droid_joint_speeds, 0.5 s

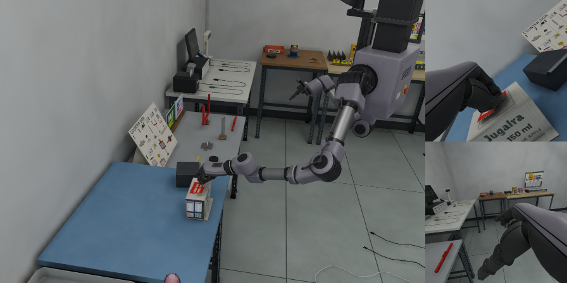R joints 2 -4 129 135 78 -100, 520 -283 1100, 70 -10 -71, 10 -97 23, 96, tips 15 -12 123, 26 105 124, 5 106 125, -16 106 122, -40 102 103. L joints -17 45 84 -21 -20 76, 464 599 951, 39 19 -90, -82 -38 -43, 0, tips 15 -43 124, 21 -52 126, 5 -51 125, -12 -43 55, -28 -40 50. Torso joints 577. Base. Camera -411 1641 1865, 55 -69 -47, -77 -64 3

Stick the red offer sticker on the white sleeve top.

[0.00, 0.00, 0.00, 0.00, 0.00, 0.00, 0.00, 0.000, 0.000, 0.000, 0.000, 0.000, 0.000, 0.000, 0.000, 0.000, 0.000, 0.000, 0.000, 0.000, 0.000, 0.000, 0.28, 0.05, 0.14, 1.36, -0.67, -1.27, 1.00, 0.000, 0.000, 0.000, 0.000, 0.002, -0.002, 0.000, 0.000, 0.000, 0.000, 0.000, 0.000, 0.000, 0.000, 0.000, 0.000, 0.000, 0.000, 0.000]
